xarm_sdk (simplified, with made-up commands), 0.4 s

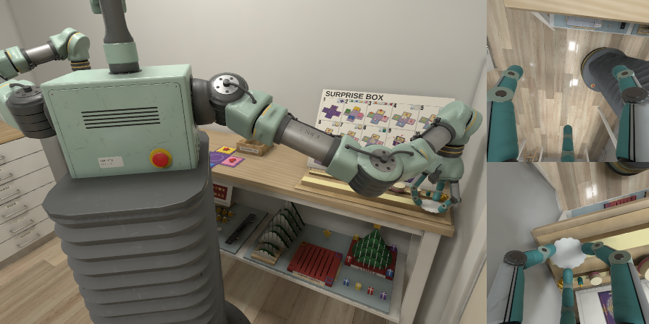R -26 -766 862, 1 0 -100, 99 17 1, 47, tips 0 -30 147, 29 16 147, -28 16 147. L 439 265 1056, 0 0 -100, 0 -100 0, 142, tips 0 82 147, 71 -41 147, -71 -41 147. Base. Camera -653 -199 1342, 89 -6 -44, -9 -99 -4
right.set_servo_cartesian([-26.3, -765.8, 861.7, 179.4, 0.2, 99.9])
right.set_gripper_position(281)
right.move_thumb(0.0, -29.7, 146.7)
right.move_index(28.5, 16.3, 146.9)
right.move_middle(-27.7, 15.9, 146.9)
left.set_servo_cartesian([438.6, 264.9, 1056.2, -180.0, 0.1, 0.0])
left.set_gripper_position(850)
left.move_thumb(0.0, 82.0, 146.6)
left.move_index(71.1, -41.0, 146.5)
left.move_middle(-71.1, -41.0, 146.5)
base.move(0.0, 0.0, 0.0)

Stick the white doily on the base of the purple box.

right.set_servo_cartesian([-12.4, -749.7, 879.3, 179.4, 0.2, 99.9])
right.set_gripper_position(191)
right.move_thumb(0.0, -25.7, 145.3)
right.move_index(23.3, 13.2, 145.5)
right.move_middle(-22.6, 13.2, 145.5)
left.set_servo_cartesian([438.6, 264.6, 1056.3, -180.0, 0.1, 0.0])
base.move(-0.1, 0.0, 0.0)
